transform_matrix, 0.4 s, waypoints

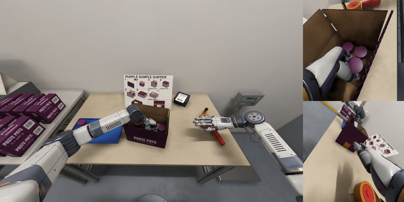R 463 -352 126, 8 27 -96, 28 92 28, 28, tips 56 104 75, 27 143 97, 4 150 106, -17 144 98, -39 120 88. L 478 3 66, -35 -2 -94, -59 78 21, 34, tips 15 -13 124, 14 -78 125, 6 -45 63, -10 -43 56, -22 -42 51. Base. Head 0 43. Camera 133 0 688, 73 0 -68, 0 -100 0
right matrix: -0.957 0.277 0.079 0.463 0.288 0.919 0.268 -0.352 0.002 0.279 -0.960 0.126; gripper: 0.028; thumb: 0.056 0.104 0.075; index: 0.027 0.143 0.097; middle: 0.004 0.150 0.106; ring: -0.017 0.144 0.098; little: -0.039 0.120 0.088
left matrix: -0.722 -0.594 -0.354 0.478 -0.630 0.776 -0.018 0.003 0.285 0.210 -0.935 0.066; gripper: 0.034; thumb: 0.015 -0.013 0.124; index: 0.014 -0.078 0.125; middle: 0.006 -0.045 0.063; ring: -0.010 -0.043 0.056; little: -0.022 -0.042 0.051
base: 0.000 0.000 0.000
head: 0.000 0.749

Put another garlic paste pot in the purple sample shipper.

right matrix: -0.957 0.280 0.077 0.463 0.290 0.919 0.269 -0.352 0.004 0.280 -0.960 0.126; index: 0.027 0.143 0.098; middle: 0.005 0.154 0.101; little: -0.040 0.123 0.086
left matrix: -0.722 -0.595 -0.353 0.477 -0.630 0.776 -0.019 0.003 0.285 0.208 -0.936 0.040; gripper: 0.020; thumb: 0.015 -0.015 0.124; index: 0.015 -0.076 0.125; little: -0.021 -0.041 0.051
head: 0.002 0.749
